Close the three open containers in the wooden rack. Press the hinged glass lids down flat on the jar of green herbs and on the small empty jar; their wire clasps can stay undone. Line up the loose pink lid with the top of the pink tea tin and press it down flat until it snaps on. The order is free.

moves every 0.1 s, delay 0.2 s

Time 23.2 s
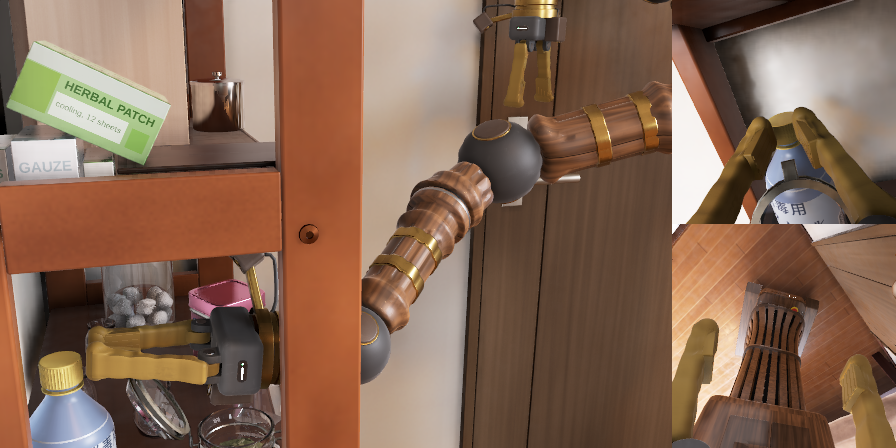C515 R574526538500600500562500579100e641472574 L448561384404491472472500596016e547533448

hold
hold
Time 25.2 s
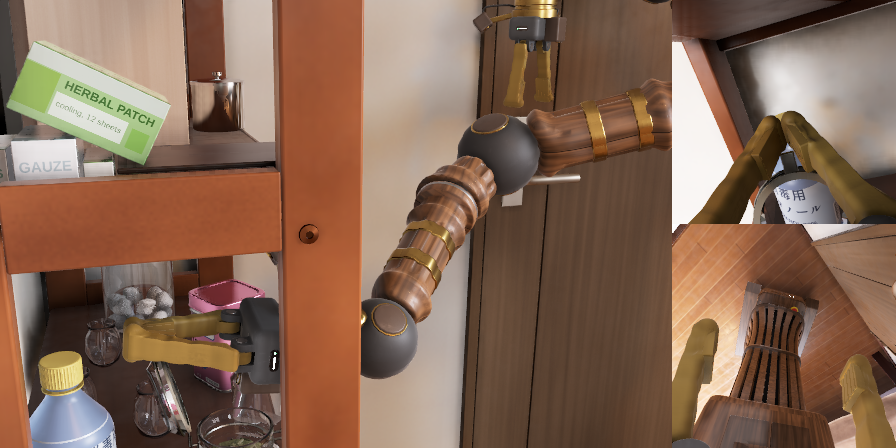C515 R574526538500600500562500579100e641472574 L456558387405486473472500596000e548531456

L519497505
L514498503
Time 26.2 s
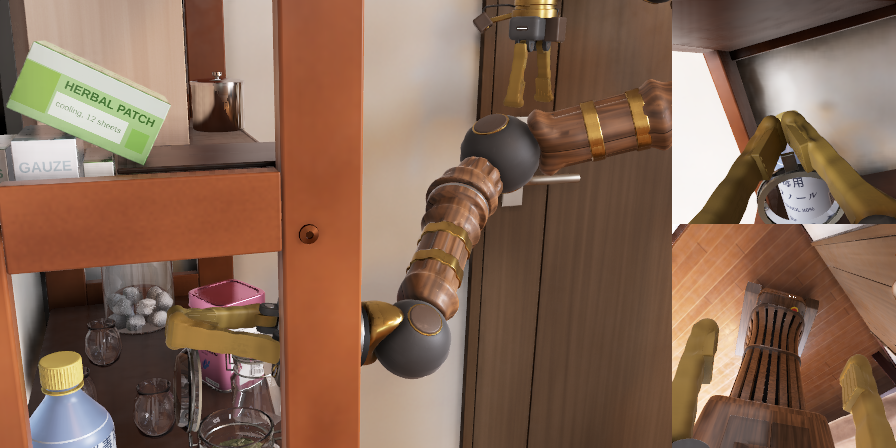C515 R574526538500600500562500579100e641472574 L464557389405483472472500596000e550532461

L520507506503500491500
L520507505503500490500
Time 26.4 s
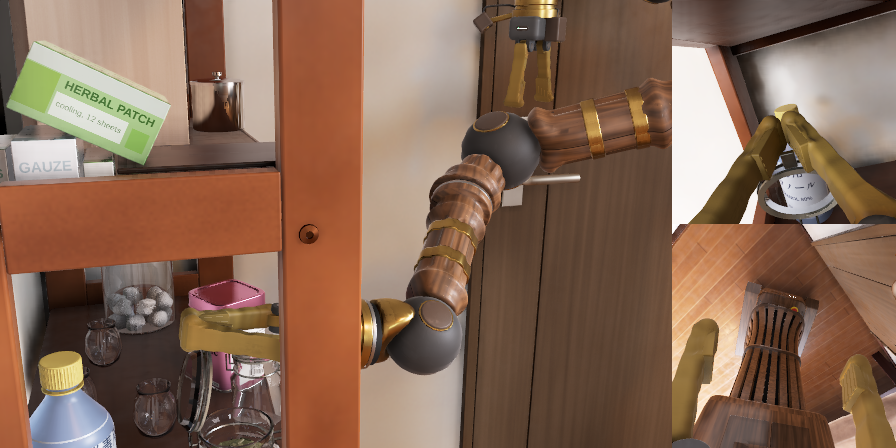C515 R574526538500600500562500579100e641472574 L467558390405487472472500596000e551531464

L519508505503500490500
L518509505503500489500
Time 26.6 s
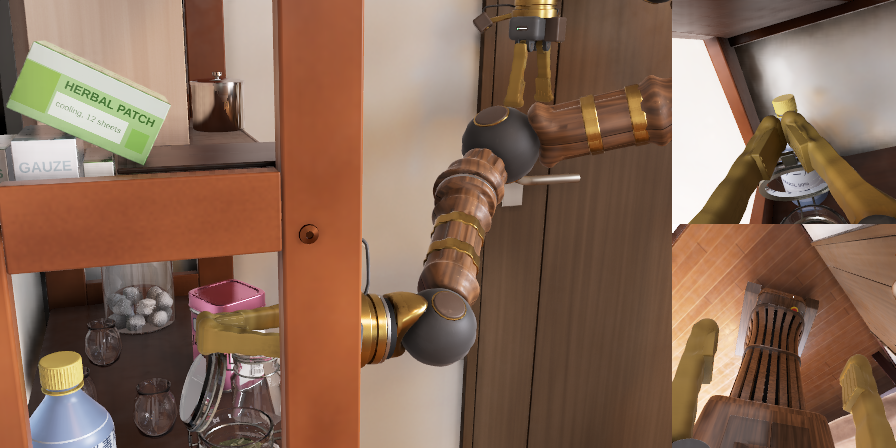C515 R574526538500600500562500579100e641472574 L470560391404493472472500596000e551529467

L516511504503500489500
L514511503503500489500
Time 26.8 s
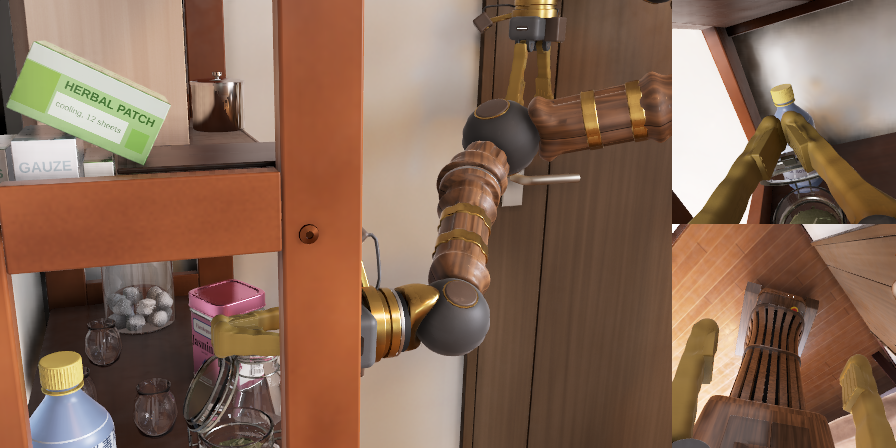C515 R574526538500600500562500579100e641472574 L473561392404499472472500596000e552527469

L511513503504500489500
L509514502504500489500e502496506
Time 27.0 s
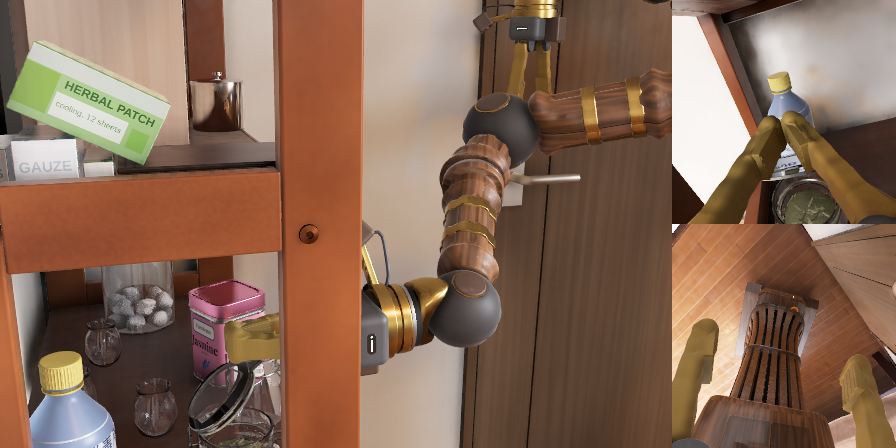C515 R574526538500600500562500579100e641472574 L475563393404506472472500596000e552525470

L507517501503500490500e502499505
L506520500502500491500
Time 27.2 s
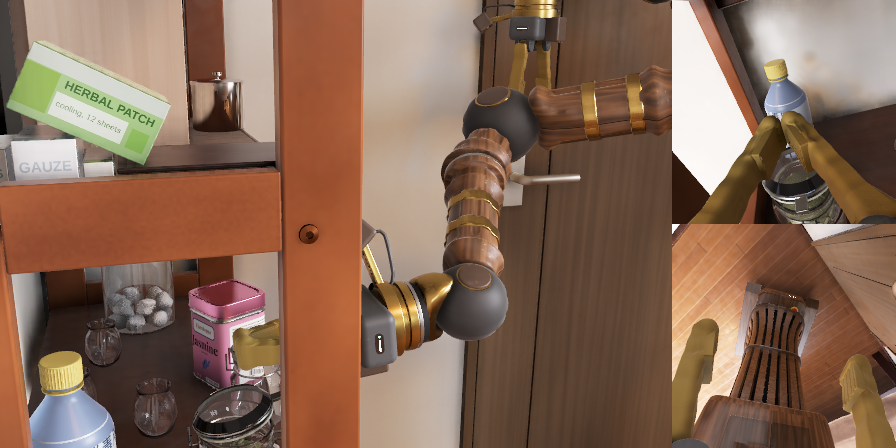C515 R574526538500600500562500579100e641472574 L477566394405513472472500596000e552524471

L504521500
L502521499
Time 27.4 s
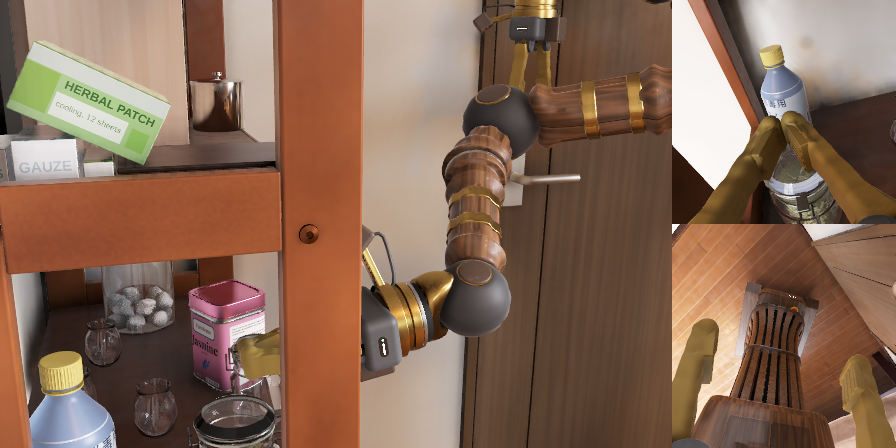C515 R574526538500600500562500579100e641472574 L478569394406518472472500596000e552524471

L501518499
L500514498
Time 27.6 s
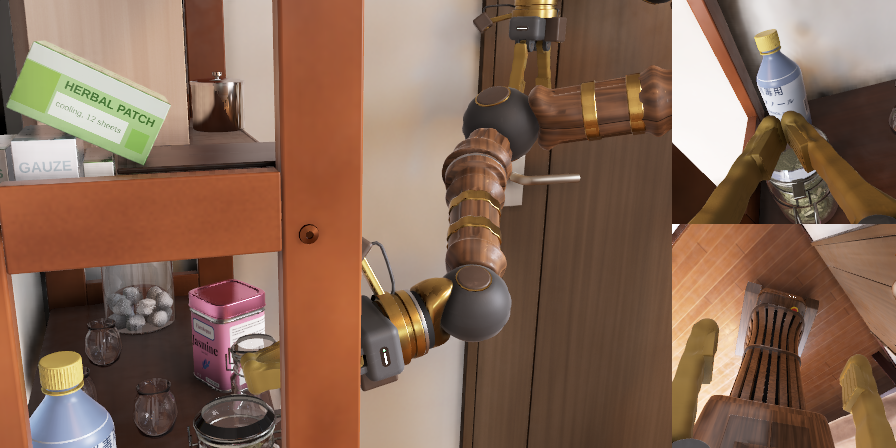C515 R574526538500600500562500579100e641472574 L478572394406520472472500596000e552525470

hold
L501504499
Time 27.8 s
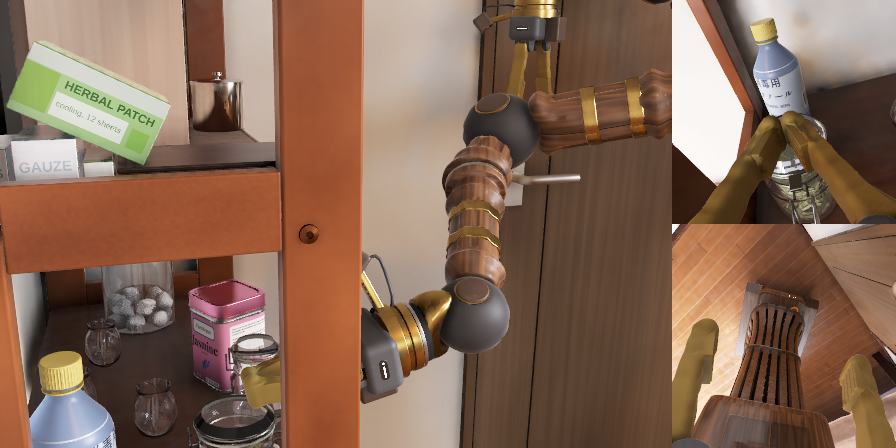C515 R574526538500600500562500579100e641472574 L478575394406520472472500596000e552527470

hold
hold
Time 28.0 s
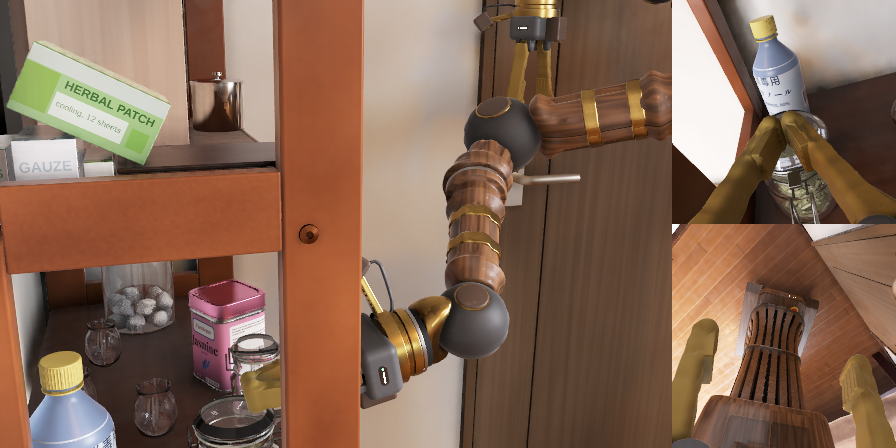C515 R574525538500600500562500579100e641472574 L478575394406520472472500596000e552528469

L501497499
L503490500500500500500
L512483505500500501500
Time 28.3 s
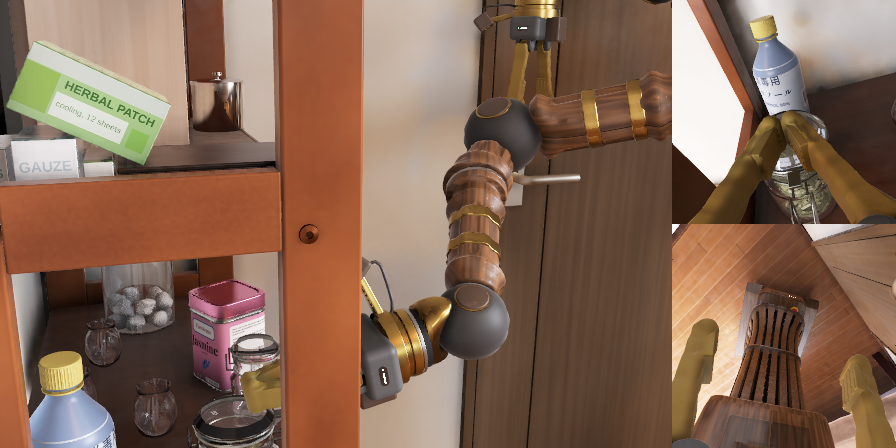C515 R574526538500600500562500579100e641473574 L478575394406520472472500596000e552527470

L524479511
L539481518
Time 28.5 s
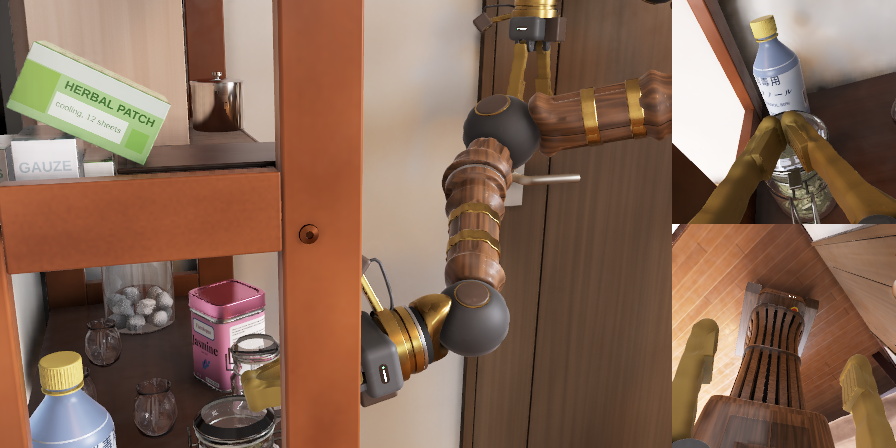C515 R574526538500600500562500579100e641473574 L478573394406520472472500596000e552526471

L548486522e520493536
L551489524e523496537
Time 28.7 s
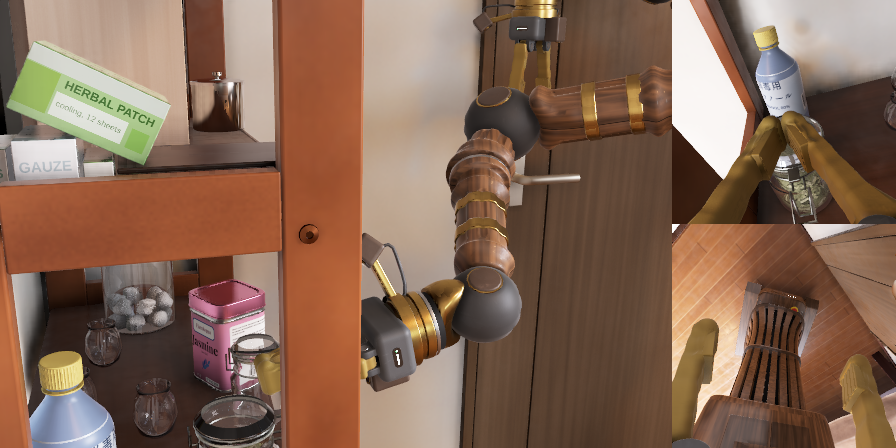C515 R574526538500600500562500579100e641473574 L484570397406519472472500596000e554523474

L550490523500500501540e524498535
L541492518500500501540
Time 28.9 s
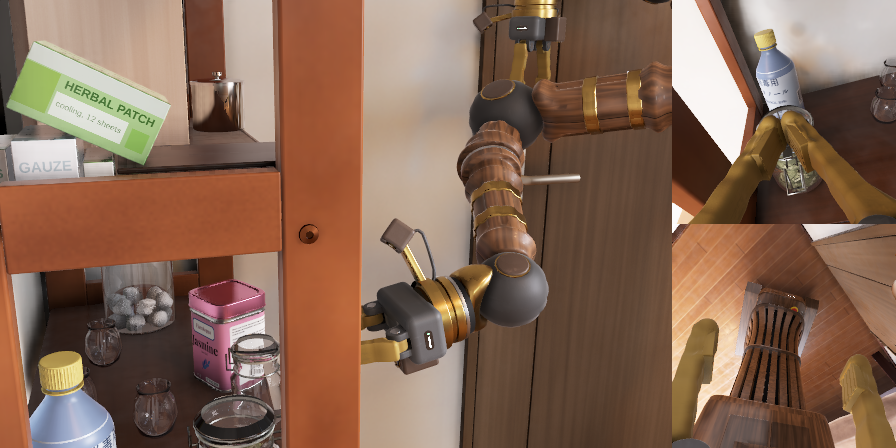C515 R574525538500600500562500579100e641472574 L492568401406520472472500596000e557522480

L531495513500500501540
L518497507500500500540
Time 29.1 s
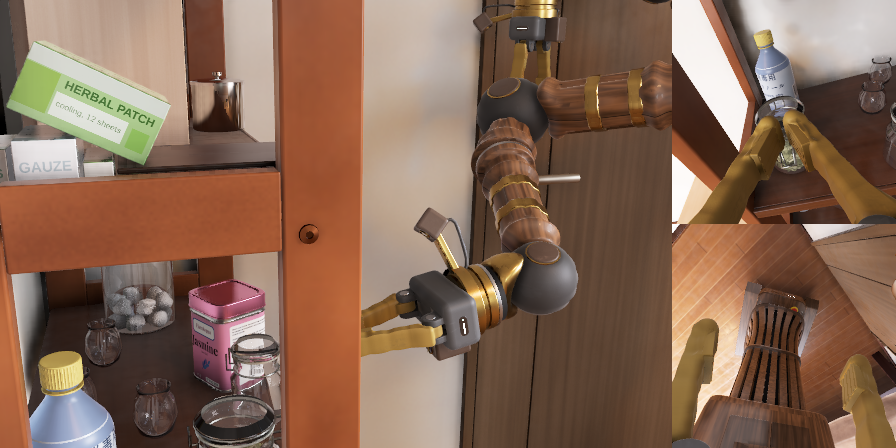C515 R574526538500600500562500579100e641472574 L499567405406519472472500596018e560522485

L509498503500500500540
L503499500500500500540
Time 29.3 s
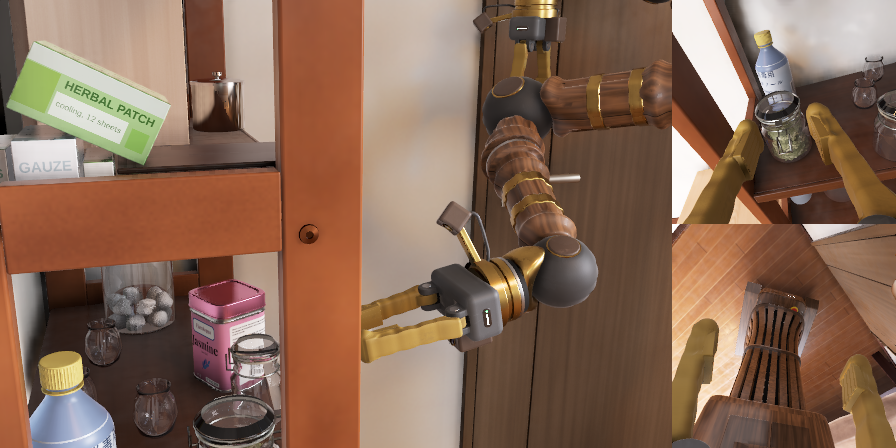C515 R574526538500600500562500579100e641472574 L503566407406519472472500596058e562522487

L502499499500500500529
hold
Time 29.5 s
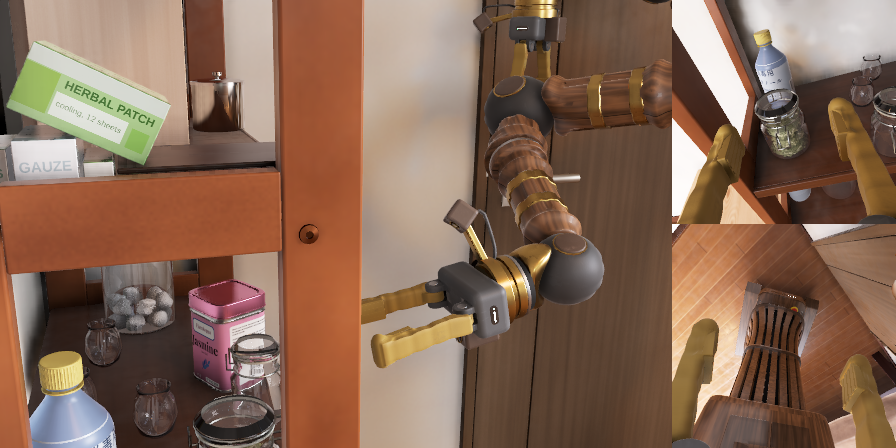C515 R574526538500600500562500579100e641472574 L504566407406519472472500596091e562522487

hold
hold
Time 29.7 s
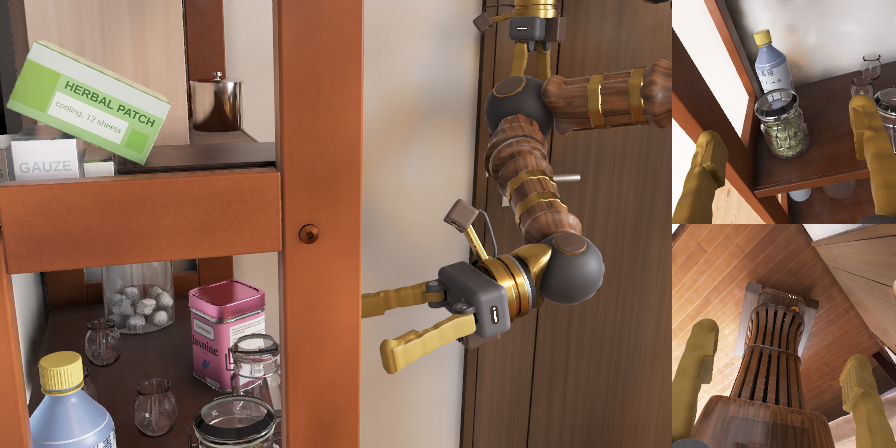C515 R574526538500600500562500579100e641472574 L504566407406519472472500596100e562522487

hold
hold
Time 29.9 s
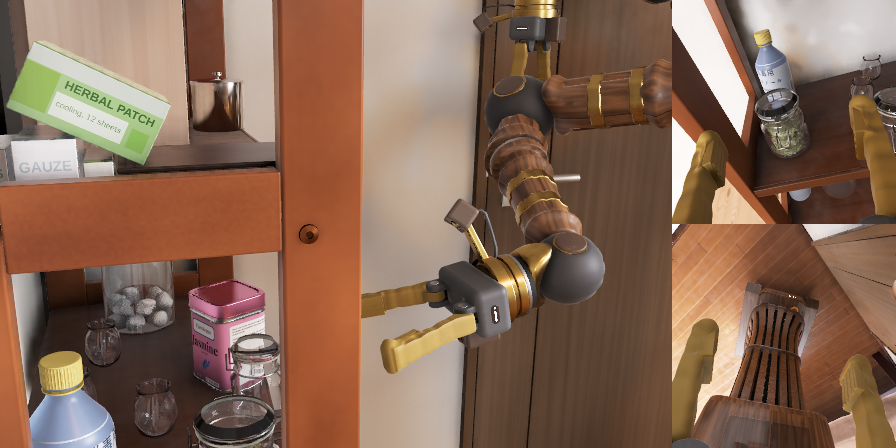C515 R574526538500600500562500579100e641472574 L504566407406519472472500596100e562522487

hold
hold
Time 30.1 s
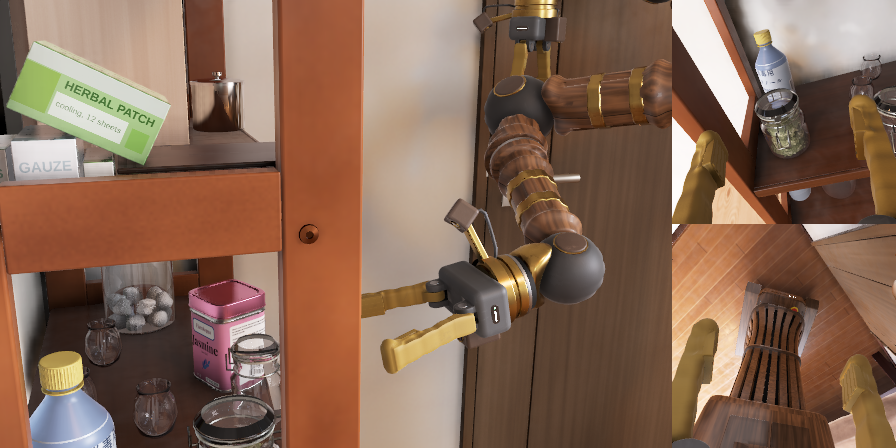C515 R574526538500600500562500579100e641472574 L504566407406519472472500596100e562522487

hold
hold
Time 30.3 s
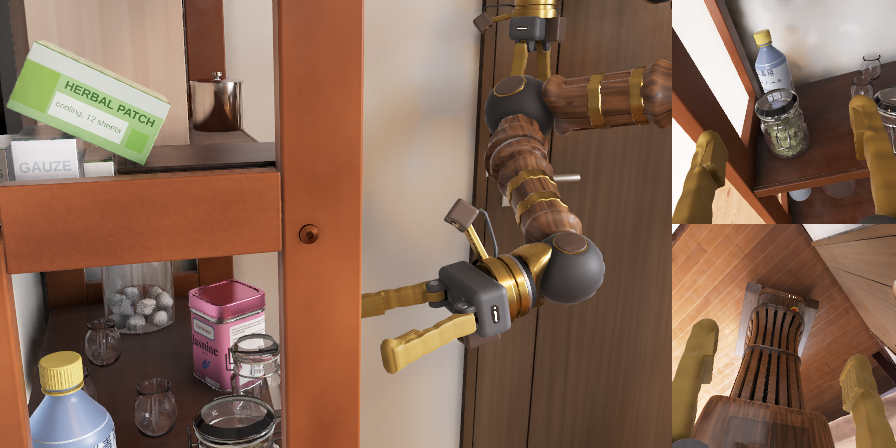C515 R574526538500600500562500579100e641472574 L504566407406519472472500596100e562522487

done
